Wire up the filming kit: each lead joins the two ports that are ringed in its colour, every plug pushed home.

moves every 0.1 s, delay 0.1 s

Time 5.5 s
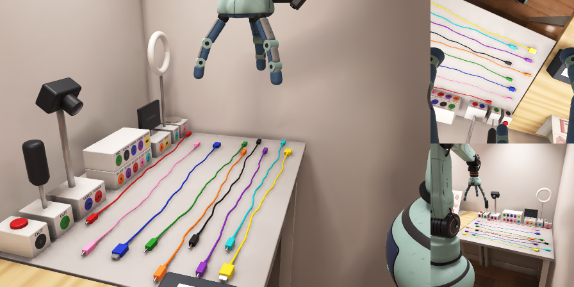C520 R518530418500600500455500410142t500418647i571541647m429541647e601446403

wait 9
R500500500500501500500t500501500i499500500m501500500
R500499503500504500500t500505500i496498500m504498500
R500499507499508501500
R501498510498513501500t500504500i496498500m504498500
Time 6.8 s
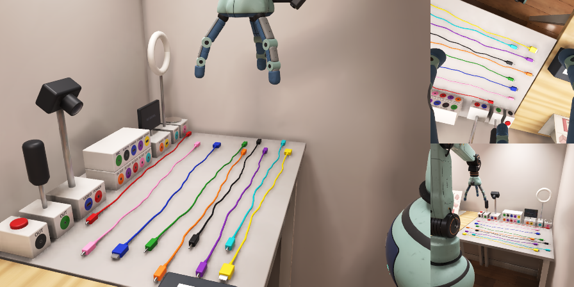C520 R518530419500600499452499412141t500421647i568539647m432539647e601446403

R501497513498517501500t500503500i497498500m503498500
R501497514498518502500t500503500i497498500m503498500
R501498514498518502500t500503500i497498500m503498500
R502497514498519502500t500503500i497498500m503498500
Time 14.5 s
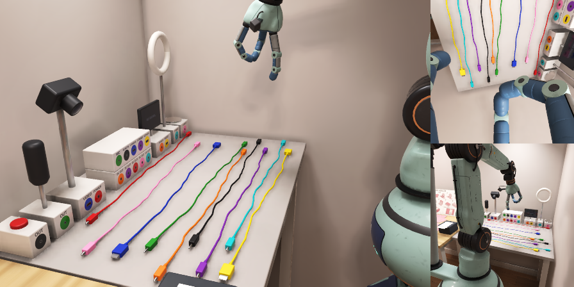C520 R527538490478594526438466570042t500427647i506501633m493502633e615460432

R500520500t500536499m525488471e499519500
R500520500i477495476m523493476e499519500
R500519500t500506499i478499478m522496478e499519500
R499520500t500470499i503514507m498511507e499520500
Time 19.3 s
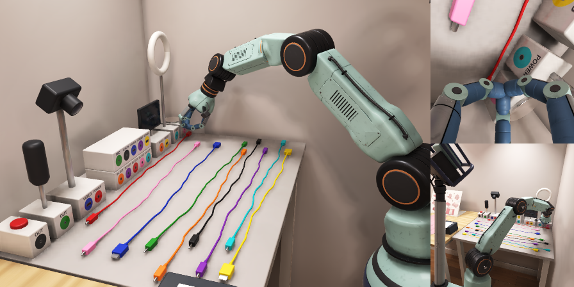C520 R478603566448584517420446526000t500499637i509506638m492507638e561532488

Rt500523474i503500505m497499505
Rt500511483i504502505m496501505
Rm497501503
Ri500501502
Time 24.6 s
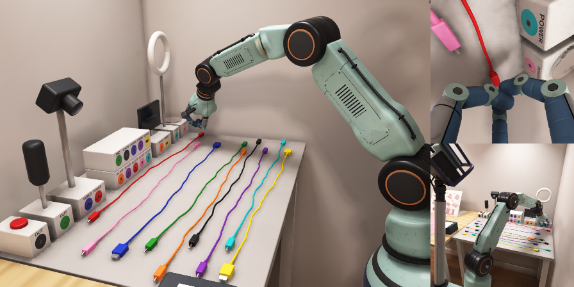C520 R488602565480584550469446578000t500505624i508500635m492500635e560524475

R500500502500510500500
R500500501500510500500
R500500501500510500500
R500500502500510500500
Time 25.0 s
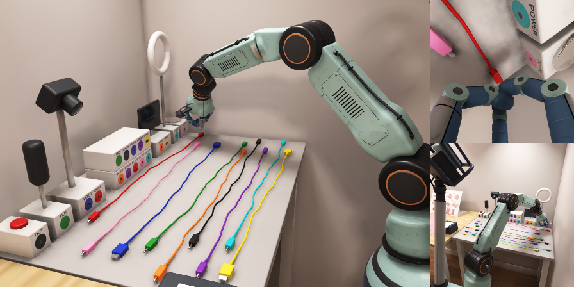C520 R488602566488584553482446582000t500505624i508500635m492500635e558526476

R500500502500511500500
R500501501500511500500
R500500501500510500500
R500500502500510500500
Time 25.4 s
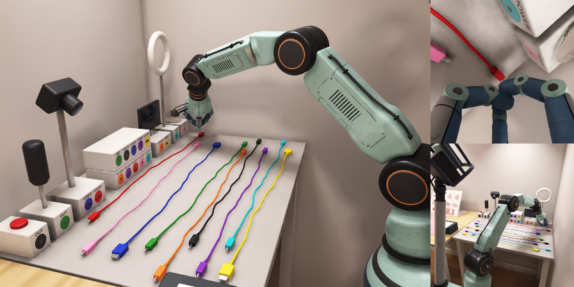C520 R488602566496584554495446584000t500505624i508500635m492500635e555529477

R500500502500510500500
R499500502500510500500
R500500502500511499500
R500501502500511499500
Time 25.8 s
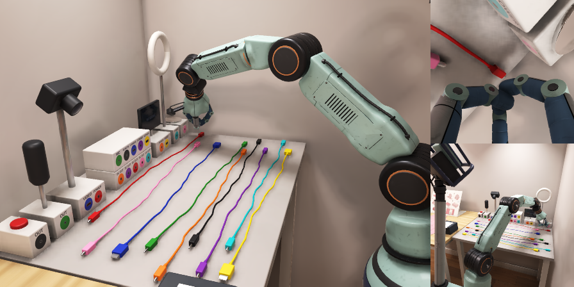C520 R488602567504584554508446584000t500505624i508500635m492500635e552533479

R500501501500510500500
R500500501500509500500
R500500501500508500500
R500500501501505500500
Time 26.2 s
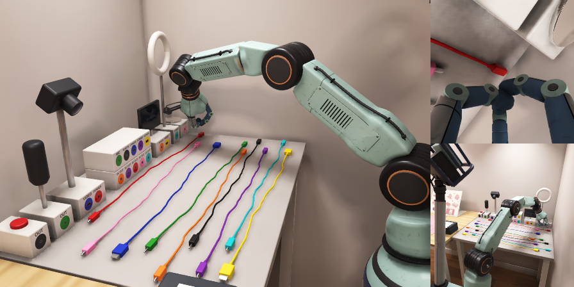C520 R489602568513584552520446582000t500505624i508500635m492500635e548539481

R500500501501502500500
hold
hold
hold
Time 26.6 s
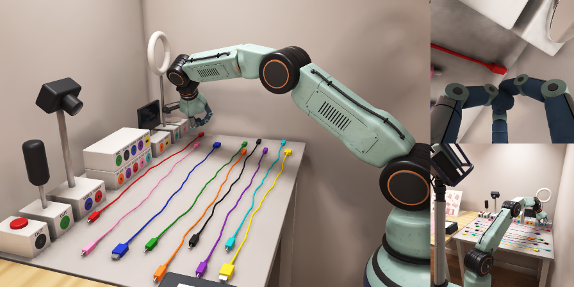C520 R489602568516584552524446580000t500505624i508500635m492500635e547541482

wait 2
Ri500504505m501504505
Ri502505506m498505506
Ri503506506m497506506
Ri504505506m496506506
Ri504504505m496504505
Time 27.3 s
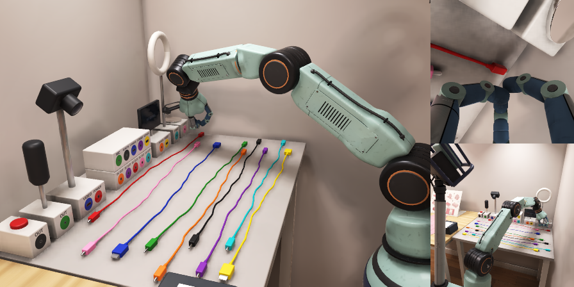C520 R489602568516584552524446580000t500499630i511504641m489504641e547541482

hold
hold
hold
hold
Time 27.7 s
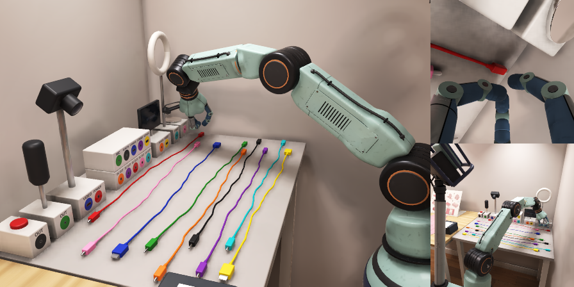C520 R489602568516584552524446580008t500497632i515508646m485508646e547541482

Ri502501501m498501501
Rm498501500
hold
Ri501501500
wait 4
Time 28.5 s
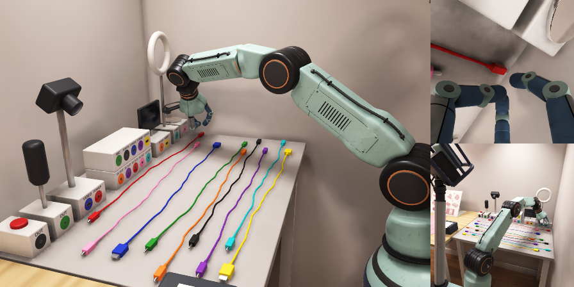C520 R489602568516584552524446580012t500497632i517510647m484510646e547541482

hold
R499506501
R499514502500499500500
R499521503500498500500
R499523503500498500500
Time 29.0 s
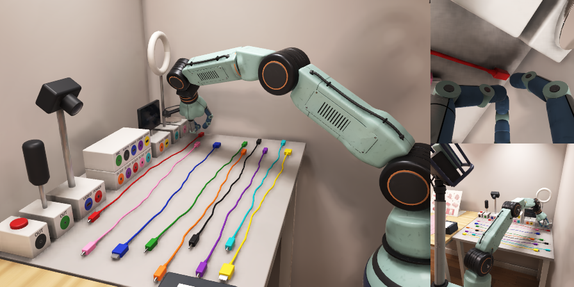C520 R489606568515584552523446581012t500497632i517510647m483510646e547542482

R500517503
R501509503
R501503502
hold
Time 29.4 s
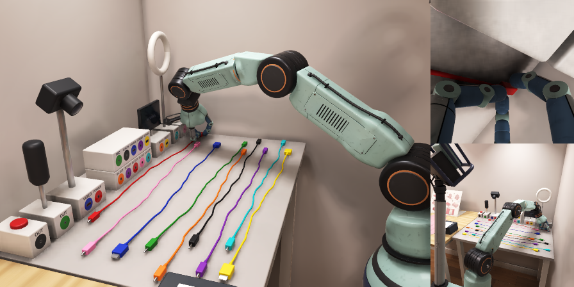C520 R489612570515584552522446581012t500497632i517510647m483510646e546544483

hold
Ri484491493m516491493
Ri483490492
Ri483490492m516491493
Ri481491489m517491491
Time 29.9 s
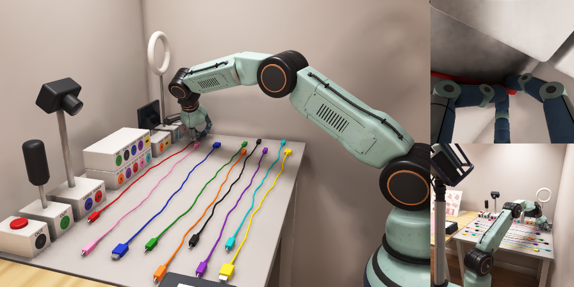C520 R489612570514584553522446581005t500496632i512506645m488506645e546544483

Rm517492490
hold
hold
hold
hold
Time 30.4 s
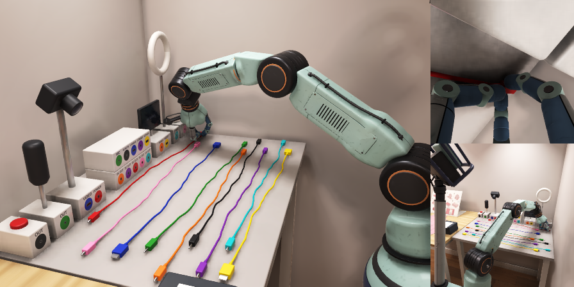C520 R489612570514584553522445581004t500495633i512505646m489505645e546543483

R500496499499496500500
R500491497499491500500
R500484496499486500500
R500480495499483500500
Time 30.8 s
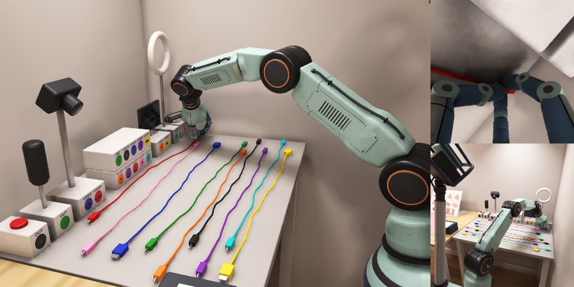C520 R489609569510584553515446583004t500495633i512504645m488504645e548541482

R502481494499482500500
R503484494499482500500
R503487494499481500500
R503490493499481500500
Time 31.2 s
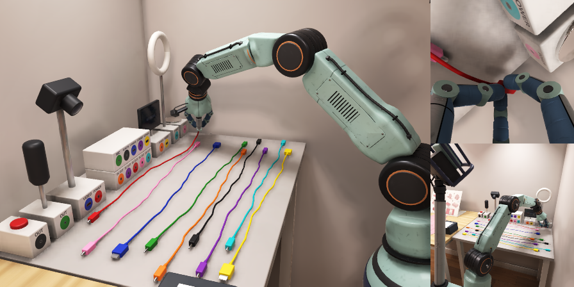C520 R489602567495585553492447584004t500495633i512504645m488504645e555530478

R504491493499481500500
R504491493498481500500
R504490493498481500500
R504490494499481500500
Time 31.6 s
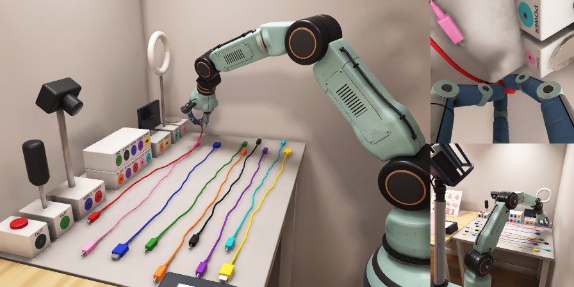C520 R490598563481586548468448580004t500494633i512504645m488504645e561523474

R504491494499481499500
R504491494499481499500
R503491493499481499500
R503490493499481500500
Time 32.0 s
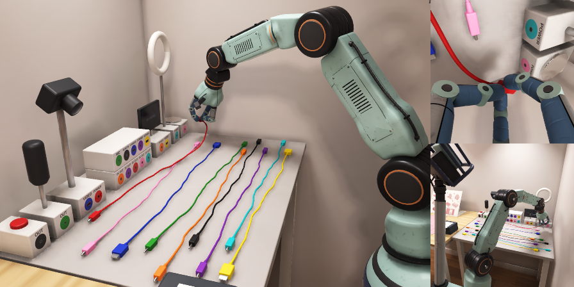C520 R491594561469586540447449568004t500494633i512504645m488504645e566518473

R504491493499481499500
R503491492499481499500
R499492483499482499500
R496494472499486500500
